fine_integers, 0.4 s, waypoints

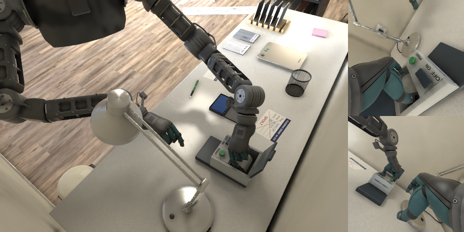R 572 138 123, 43 27 -86, 72 47 50, 41, tips 15 8 124, 15 85 126, 6 44 74, -10 40 66. L 706 337 74, 32 19 -93, -51 86 0, 36, tips 15 -12 124, 14 -81 125, 6 -45 63, -10 -43 56. Camera 1008 -15 823, -60 22 -77, 40 91 -5
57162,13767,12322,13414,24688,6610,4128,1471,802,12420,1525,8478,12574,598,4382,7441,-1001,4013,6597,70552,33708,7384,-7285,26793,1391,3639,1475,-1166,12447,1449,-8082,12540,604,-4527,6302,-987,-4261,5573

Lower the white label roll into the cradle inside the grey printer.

57178,13766,12330,13413,24688,6613,4085,1485,863,12448,1528,8499,12574,596,4330,7428,-1002,4059,6605,70568,33669,7416,-7281,26787,1397,3794,1463,-950,12446,1449,-8299,12541,605,-4536,6304,-985,-4264,5565
